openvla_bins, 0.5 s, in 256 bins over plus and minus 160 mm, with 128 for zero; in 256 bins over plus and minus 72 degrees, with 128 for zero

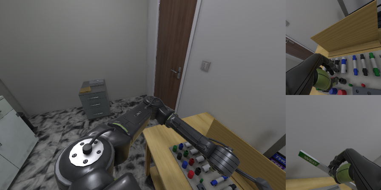R 797 374 -82, 41 81 42, 89 -25 -38, 0, tips 14 40 124, 23 53 125, 6 53 124, -10 43 56, -22 42 51. L 316 325 467, 0 85 53, -66 39 -64, 11, tips 15 -34 124, 24 -60 125, 6 -59 125, -10 -40 66, -21 -39 60. Base. Head 55 31. Camera 678, 0 -85 -52

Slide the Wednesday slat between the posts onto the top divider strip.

128 128 128 128 128 128 0 127 128 129 128 128 127 128 128 128 128 128 128 128 128 128 128 128 128 128 128 128 28 128 128 128 128 128 128 128 128 128 128 128 128 128 128 128 128 134 157 128 128
